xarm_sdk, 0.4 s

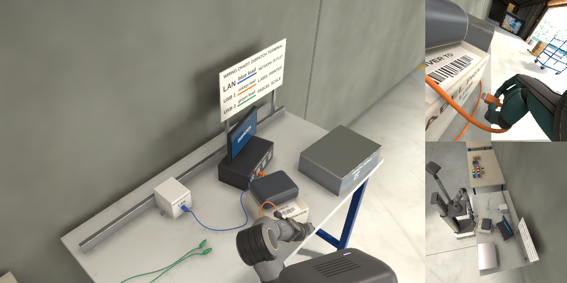R 291 -347 44, 30 -16 -94, -44 -90 1, 6, tips 15 26 91, 15 50 93, 5 38 53. Base. Camera -115 450 1219, 56 -52 -64, -70 -71 -4
arm.set_servo_cartesian([291.3, -347.0, 43.5, 179.5, -20.0, -26.1])
arm.set_gripper_position(61)
arm.move_thumb(15.5, 25.5, 91.2)
arm.move_index(15.5, 50.2, 92.7)
arm.move_middle(5.4, 37.7, 52.6)
base.move(0.0, 0.0, 0.0)

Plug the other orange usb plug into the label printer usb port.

arm.set_servo_cartesian([300.0, -342.3, 34.3, 180.3, -20.1, -26.4])
arm.set_gripper_position(0)
arm.move_thumb(17.2, 49.0, 75.5)
arm.move_index(20.2, 27.2, 72.7)
arm.move_middle(5.4, 37.7, 52.3)
base.move(0.0, 0.1, 0.0)
